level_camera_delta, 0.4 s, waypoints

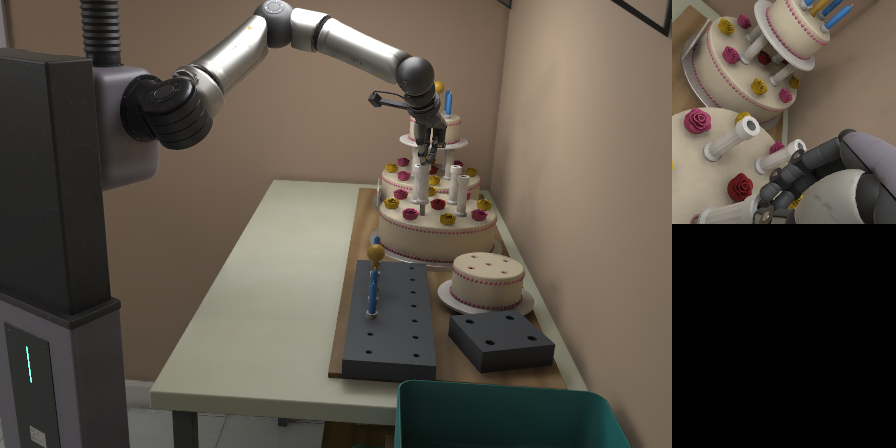R 193 328 1389, 1 100 1, 53 -1 85, 4, tips 12 29 105, 19 44 104, 5 46 104, -8 34 55. Base. Camera 547, 1 32 95, 100 -3 0

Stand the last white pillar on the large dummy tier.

R501524500499500501501t501504499i502507503m500502501r500500500 B500500500
